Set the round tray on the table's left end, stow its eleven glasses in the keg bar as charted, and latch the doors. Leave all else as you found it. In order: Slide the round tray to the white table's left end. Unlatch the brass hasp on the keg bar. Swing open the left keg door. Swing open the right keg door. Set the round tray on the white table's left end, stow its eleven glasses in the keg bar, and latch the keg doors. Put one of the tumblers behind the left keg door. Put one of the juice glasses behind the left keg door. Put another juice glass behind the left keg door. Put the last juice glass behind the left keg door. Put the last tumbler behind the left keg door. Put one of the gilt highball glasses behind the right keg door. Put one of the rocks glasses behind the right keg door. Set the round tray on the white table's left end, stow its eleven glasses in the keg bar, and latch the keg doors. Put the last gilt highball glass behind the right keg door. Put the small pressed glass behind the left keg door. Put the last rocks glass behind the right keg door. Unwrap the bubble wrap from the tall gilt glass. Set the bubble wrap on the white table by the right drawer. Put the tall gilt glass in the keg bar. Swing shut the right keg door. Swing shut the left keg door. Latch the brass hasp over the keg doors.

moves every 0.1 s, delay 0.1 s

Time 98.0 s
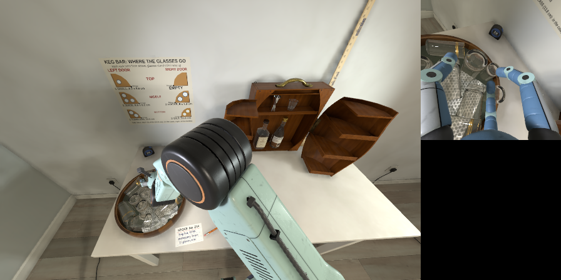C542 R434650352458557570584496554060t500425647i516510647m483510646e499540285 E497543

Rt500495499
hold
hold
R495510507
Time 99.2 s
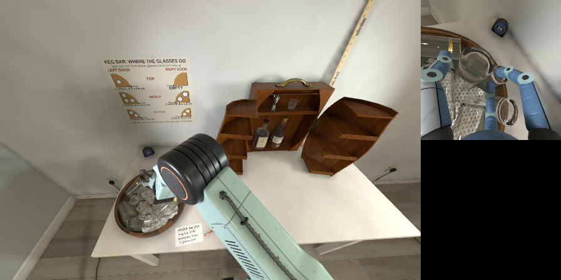C543 R428665361458557570584496554063t500419646i516510647m483510646e492555292 E497543

R500502501
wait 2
Rt500509502i494496501m506497501
hold
Rt500509501i494496500m506497500
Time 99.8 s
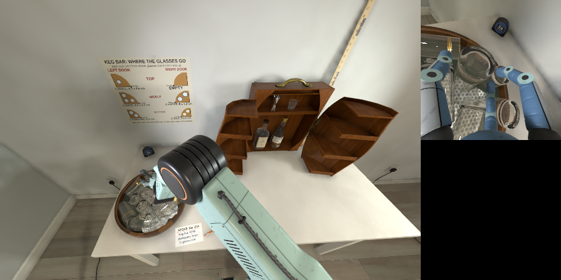C543 R428666361457557570584496554057t500424648i514508648m485508647e491555293 E497543

Rt500508500i494496499m506496499
Rt500508500
Rt500509499
Rt500510499i498499499
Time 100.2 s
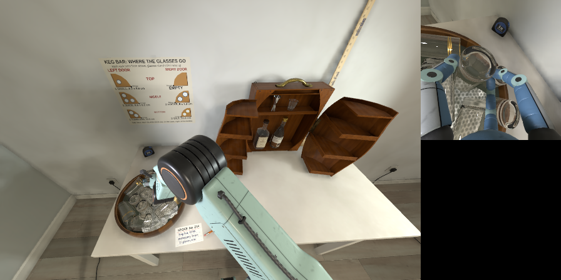C542 R428666361457557570584496554041t500433648i508505647m492504647e491555293 E497543

Rt500511499i497497498m502499500
Rt500516499i497495497
Rt500519499i496492496m503496499
Rt500523498i496489495m504494497
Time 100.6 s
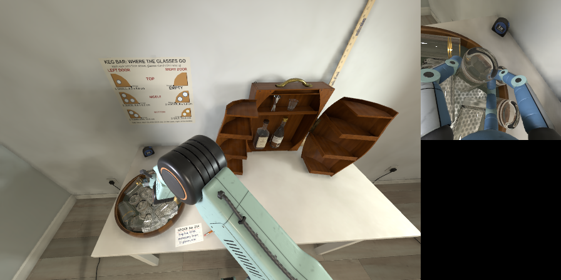C542 R428666361457557570584496554039t500438646i508508648m492507648e491555293 E497543

Rt500525498i495485494m504491496
hold
R500496500
R500482500
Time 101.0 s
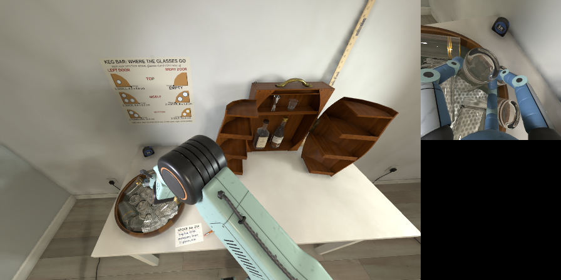C543 R428666361458557570584496554039t500440646i509509648m493508648e492555292 E497543

R499467501
R500457501500499500500
R501455502501498500500
R503460506503496500500
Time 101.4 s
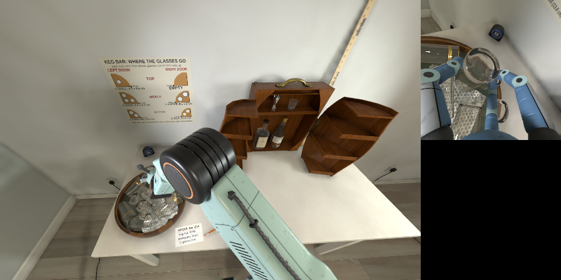C543 R428651361457557570584496555039t500440646i508509648m493508648e498544288 E497543

R506467511505493500500
R511476516506490499500
R516484519508487498500
R523492520509487497500
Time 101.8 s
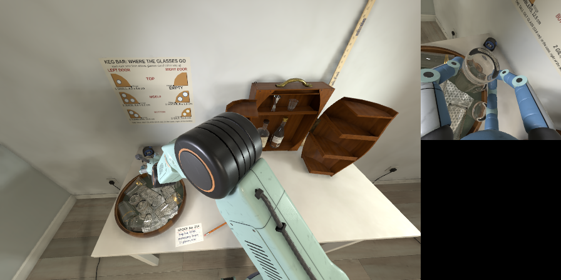C542 R431639366449553568576490564039t500440646i508509648m493508648e506538290 E497543

R530496522509488496500
R538503522508490496500
R544509520507492497500
R546515513504494498500
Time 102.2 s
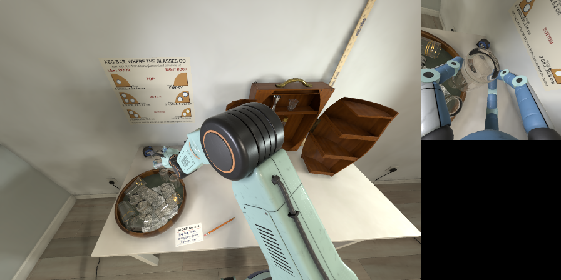C543 R445638376441547566564477574039t500440646i508509648m493508648e515538297 E497543

R547517506501494500500
R545518494496493501500
R541519484492492501500
R538519476489490500500
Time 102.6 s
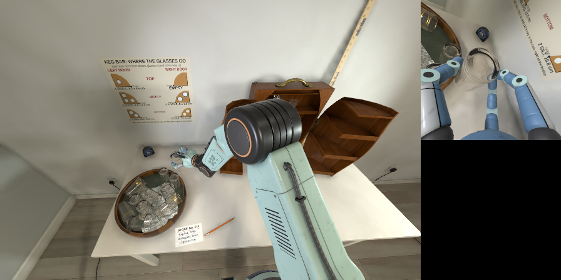C543 R465646375435548558556479580039t500440646i508509648m493508648e526539303 E497543

R537518474488488500500t500505502m500495499
R539517477490487500500t500509502m500491498
R541519481492487499500t500514502i495486494m500489496
R537520487494489500500t500521501i497490496m502489495
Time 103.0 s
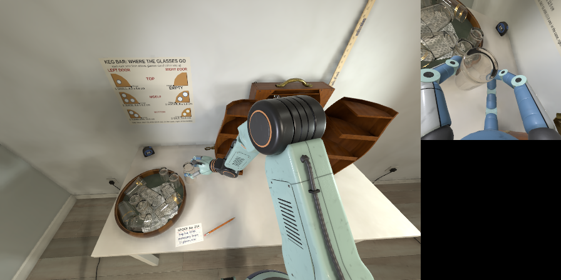C542 R481654365426556538541492591039t500436647i507505647m492504647e538540308 E497543

R531522491496491500500t500526499i497492497m503490495
R519522495498494500500m505490495
R508521498
R502518499500499500500
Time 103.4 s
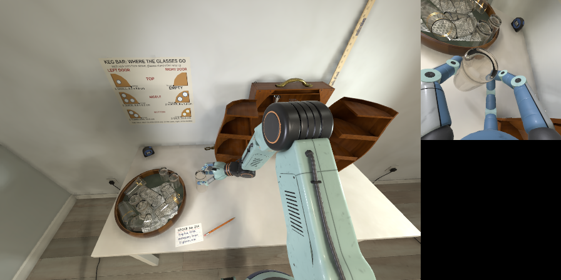C543 R492664361423557527530496595039t500438647i506508647m491506647e544548314 E497543

R501514500
R501507500
R500502500
hold
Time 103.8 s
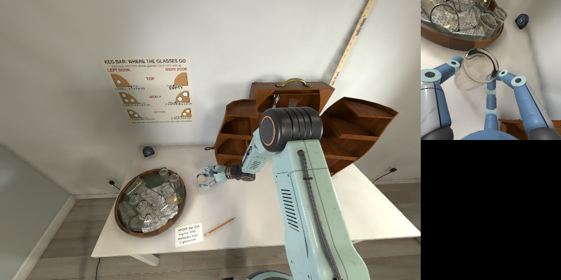C543 R493668361422557527530496595039t500439647i507508647m491506647e544551316 E497543

hold
Rt500492500i506503500m494503500
Rt500494501
Rt500494501i506503500m494503500
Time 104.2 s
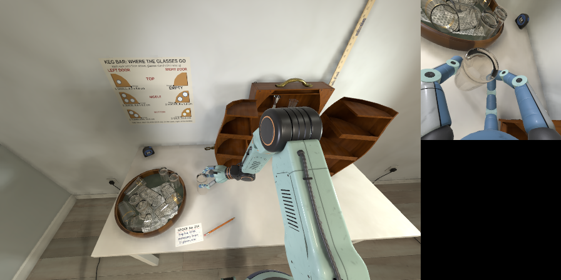C542 R493669361422557527530496595046t500434647i510509647m489508646e544551316 E497543

Rt500494499i506504500m494504500
Rt500493499i504501500m497502500
Rt500494500i503499500m498500500
hold
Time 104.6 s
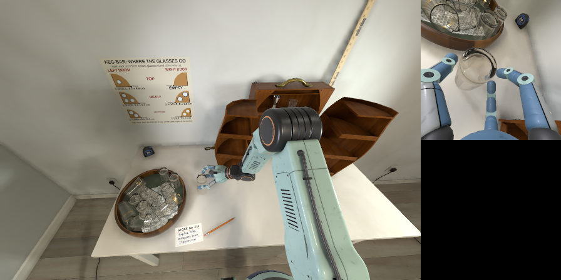C542 R493669361422557527530496595059t500425647i516511647m484510647e544551316 E497543

Rt500496500
Rt500495499
Rt500495499
hold
hold
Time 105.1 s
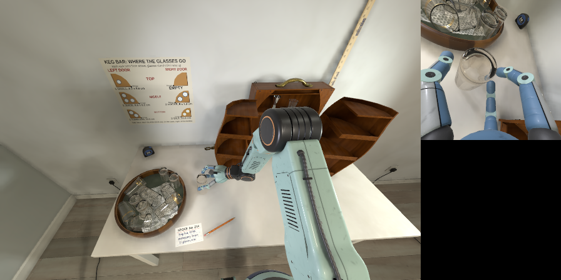C542 R493669361422557527530496595063t500420646i516510647m483510647e544551316 E497543

R499512502503499512500
R499524503507498523500
R502529505509499528500
R503525504509499527500
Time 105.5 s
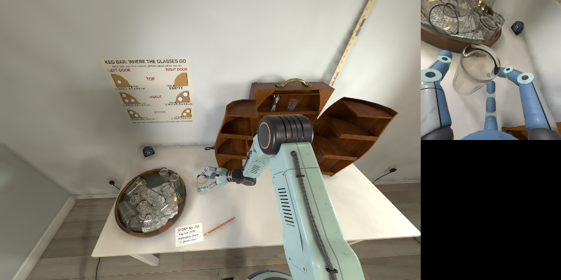C543 R492674362412538528529497596063t500419646i516510647m483510647e549570326 E497543

R502515500506500517500
R501505499
hold
hold
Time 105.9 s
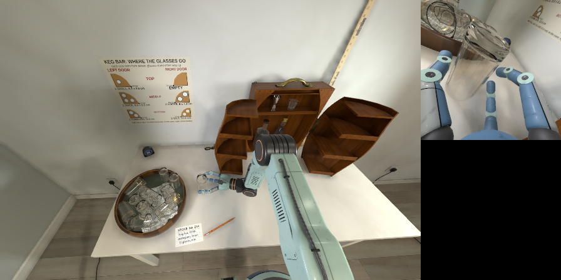C542 R492679362406517530529496595063t500419646i516510647m483510647e551583330 E497543

Rt500510501i494496500m506497501
Ri495496500
Rt500510501i494496500m506497500
Rt500512500i494496499m506496499
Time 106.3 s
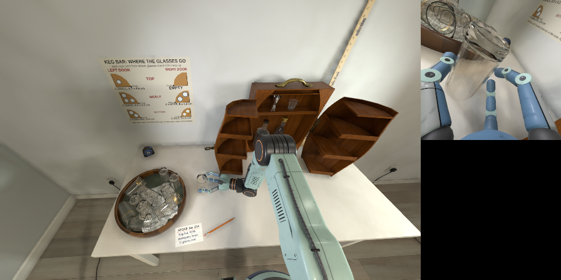C542 R492679362406517530530496595051t500427647i512507647m488507648e551583330 E497543

Rt500514500
Rt500515499m504497499
Rt500517499i495495498m506494498
Rt500520499i493491496m507490496
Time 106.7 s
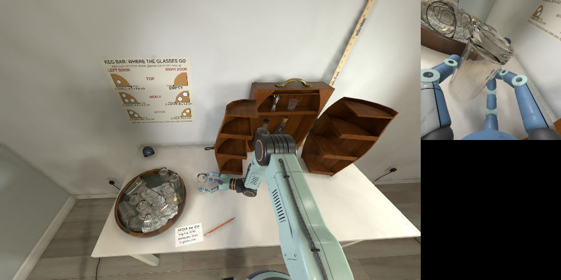C543 R492679362406517530530496595044t500435646i509508648m491509648e551583330 E497543

Rt500522500i492487495m507487495
Rt500521501i492484493m507484493
Rt500518502
Rt500517502i493484493m507484493
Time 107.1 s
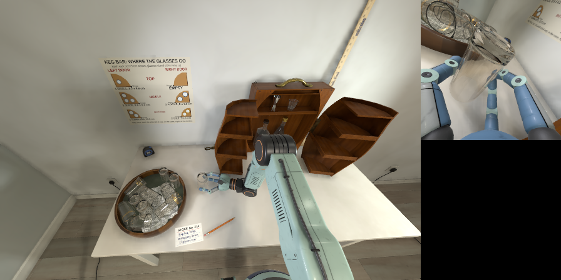C542 R492679362406517530530496595042t500436646i509507649m491508649e551583330 E497543

R501499500
R505491502
R512483505500501501500
R525485509500502501500
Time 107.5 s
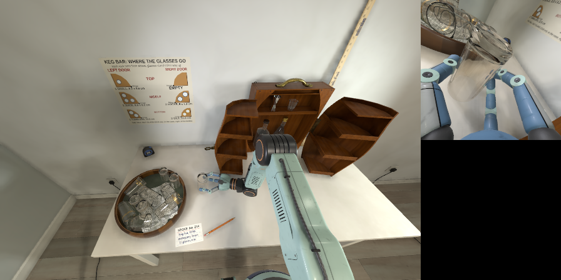C543 R494676363406517530530496595042t500433646i508505648m490505648e553579329 E497543

R537493511499503501500
R545497511499505501500
R548499509499508500500
R549499505499510499500
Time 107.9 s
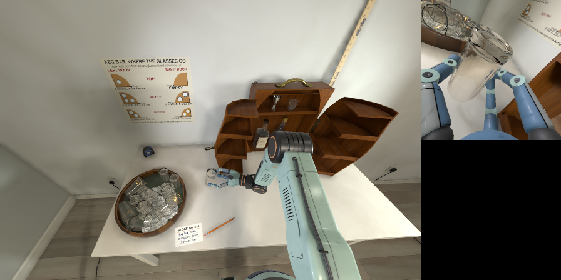C543 R510674367408517536536497593042t500433646i508505648m490505648e565578327 E497543

R550498502499510498500
R550497498500510498500
R550496496500510499500
R550495495501509500500
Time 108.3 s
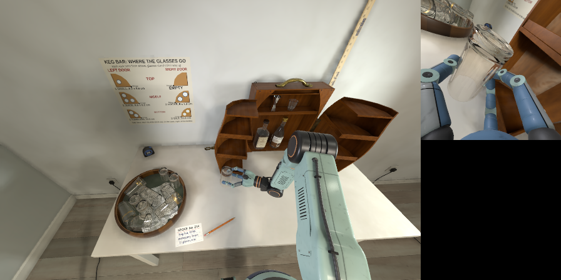C543 R532673368415519549549496587042t500433646i508505648m490505648e580575323 E497543

R550494495502508500500
R548495499502506500500
R547495505502505501500
R542496514500505501500
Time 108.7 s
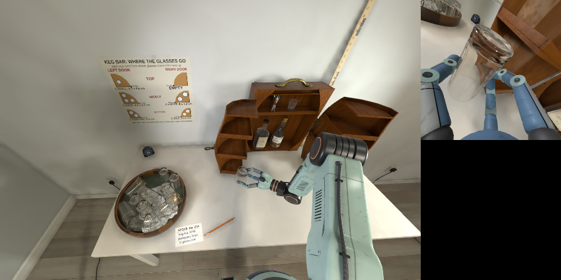C542 R554671368421517559558494581042t500433646i508505648m490505648e593575318 E497543

R538495524499506500500
R530494534498506499500
R522494538498506500500
R511496525498505500500
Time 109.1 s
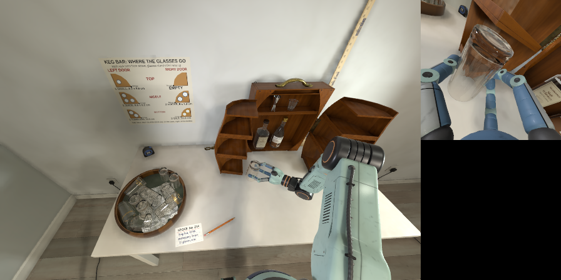C542 R569669380426519564565495576042t500433646i508505648m490505648e597576316 E497543

hold
R500499500500501500500
hold
R499500501500499500500
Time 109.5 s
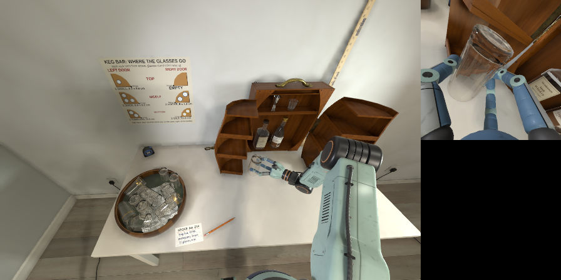C542 R571668384428519567567496574042t500433646i508505648m490505648e596576316 E497543

R496501507499496499500
R494501512499493498500
R493500512499494499500
R493500509500497500500
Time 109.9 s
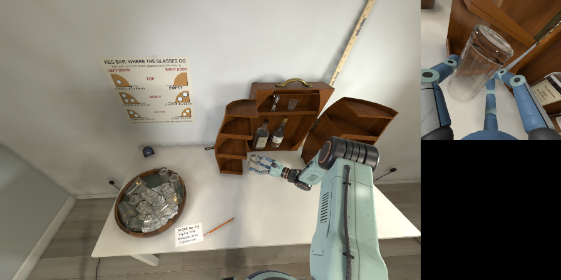C543 R569668387424521561562495578042t500433646i508505648m490505648e595578318 E497543

R492500508500499500500
R490499509
R489499510
R488500511
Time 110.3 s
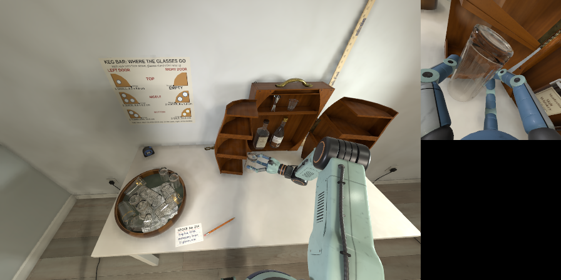C543 R565669391423521560560495580042t500433646i508505648m490505648e592579320 E497543

R487500511
R487499511
R488499511
R487500511
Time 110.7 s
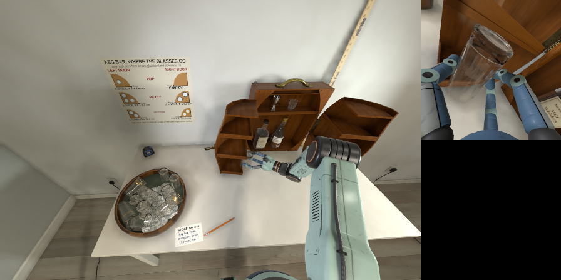C543 R560669396423521560560495580042t500433646i508505648m490505648e587579322 E497543

R488500511
R488499511
R487499511
R488499511
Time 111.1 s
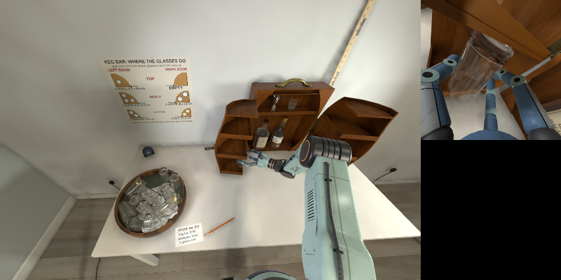C543 R554669401423521560560495580042t500433646i508505648m490505648e584581324 E497543

R488499511
R489499510
R489499509
R490500508
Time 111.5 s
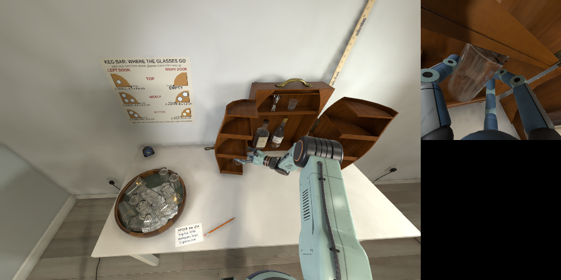C543 R549669406423521560560495580042t500433646i508505648m490505648e580582325 E497543

R495501504
R499501501
R500504500
R501509500
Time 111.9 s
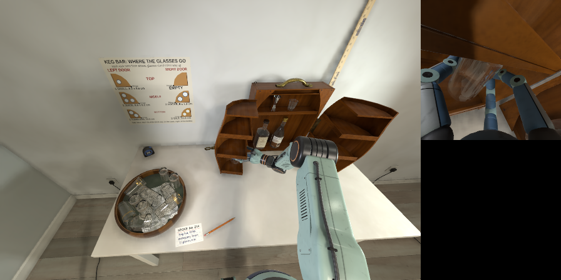C543 R547669407423521560560495579042t500433646i508505648m490505648e579583326 E497543

R501511500
R502510499
R501507499
hold
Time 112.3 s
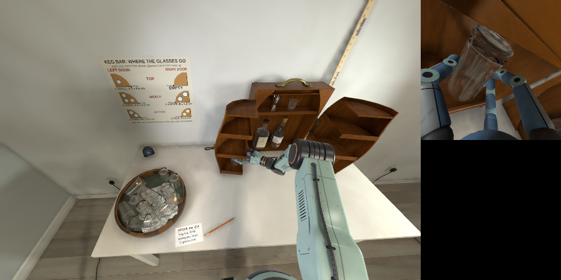C543 R548674407423521560560495580042t500433646i508505648m491505648e579587326 E497543

hold
hold
Rt500493500i506503500m494503500
hold
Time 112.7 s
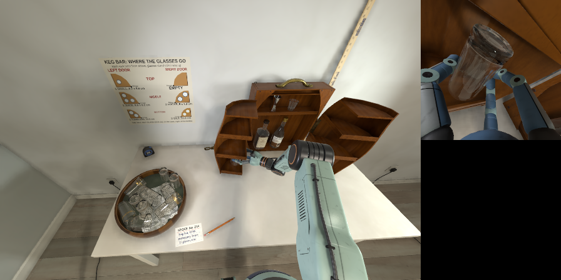C542 R548674407423521560560495580042t500432646i508504648m491505648e580587326 E497543

Rt500492499i506504500m494503500
Rt500492498i507504500m494504500
Rt500495500i504503500
Rt500499501i502501500m498501500
